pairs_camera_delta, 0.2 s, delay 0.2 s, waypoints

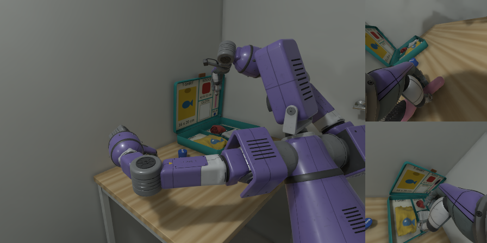R 154 -147 1082, 1 88 48, -4 -48 87, 41, tips 15 19 124, 21 75 126, 4 75 125, -13 76 122. L -144 213 1037, 7 93 36, -75 28 -59, 21, tips 16 -32 123, 20 -69 125, 4 -68 125, -12 -64 121. Base. Camera 581, -2 -94 -33

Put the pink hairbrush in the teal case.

R: position x=+0 y=+0 z=+0 grip=+1 thumb thumb_x=+0 thumb_y=+0 thumb_z=+0 index index_x=+0 index_y=+0 index_z=+0 middle middle_x=+0 middle_y=+0 middle_z=+0 ring ring_x=+0 ring_y=+0 ring_z=+0 | L: position x=+2 y=-2 z=-2 rotation rx=+0.4 ry=-0.1 rz=-0.1 grip=-14 thumb thumb_x=+4 thumb_y=-32 thumb_z=-15 index index_x=+1 index_y=+22 index_z=-7 middle middle_x=+0 middle_y=+10 middle_z=-4 ring ring_x=+0 ring_y=+1 ring_z=+0 | base forward=-1 left=+0 turn_left=+0.0
